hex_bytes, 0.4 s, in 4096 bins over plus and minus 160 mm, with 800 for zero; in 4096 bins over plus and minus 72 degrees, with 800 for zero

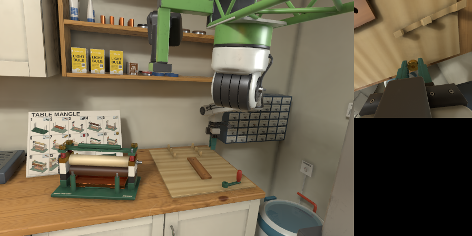R 237 459 1244, 0 100 1, -10 -1 100, 25. Base. Camera 1423, 1 23 97, 100 -6 0

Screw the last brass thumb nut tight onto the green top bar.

B4B51B67A8087FE67AD5D800800800
